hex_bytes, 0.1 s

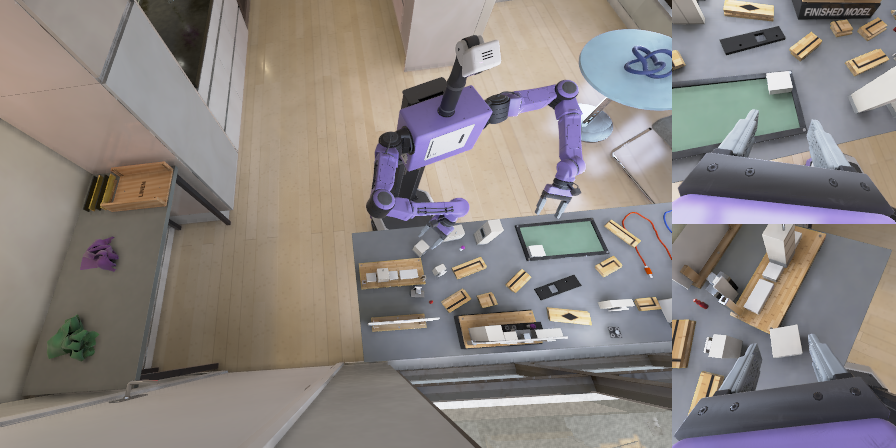R 303 1232 419, -45 81 -38, -63 1 77, 66. L 830 1207 521, -18 74 -64, -96 0 27, 69. Base. Camera 1347, -9 92 38, 100 9 0

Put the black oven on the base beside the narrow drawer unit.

7F08008978008008004BD800800800800800800444800800800
